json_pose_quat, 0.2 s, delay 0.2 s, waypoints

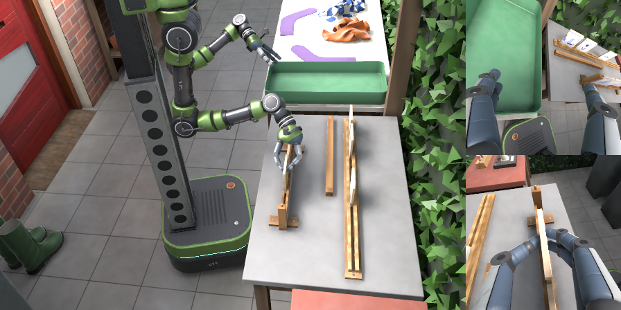R 358 -469 134, -29 -74 -60, -94 35 2, 2, tips 0 -10 144, 12 9 146, -12 10 146. L 429 142 192, 60 -51 -62, -33 -86 38, 126, tips 0 75 145, 12 -74 147, -12 -74 147. Base. Camera 168 -1556 1220, 1 74 -67, 99 -11 -11
{"right": {"position": [0.358, -0.469, 0.134], "rotation": [0.372, 0.512, -0.734, 0.248], "gripper": 0.002, "thumb": [0.000, -0.010, 0.144], "index": [0.012, 0.009, 0.146], "middle": [-0.012, 0.010, 0.146]}, "left": {"position": [0.429, 0.142, 0.192], "rotation": [0.248, 0.895, -0.086, 0.360], "gripper": 0.126, "thumb": [0.000, 0.075, 0.145], "index": [0.012, -0.074, 0.147], "middle": [-0.012, -0.074, 0.147]}, "base": [0.000, 0.000, 0.000]}

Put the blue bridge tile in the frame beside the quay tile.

{"right": {"position": [0.361, -0.464, 0.101], "rotation": [0.370, 0.517, -0.732, 0.244], "gripper": 0.000, "thumb": [0.000, 0.008, 0.136], "index": [0.012, -0.006, 0.139], "middle": [-0.012, -0.006, 0.139]}, "left": {"rotation": [0.247, 0.896, -0.083, 0.361]}, "base": [0.000, -0.001, 0.000]}
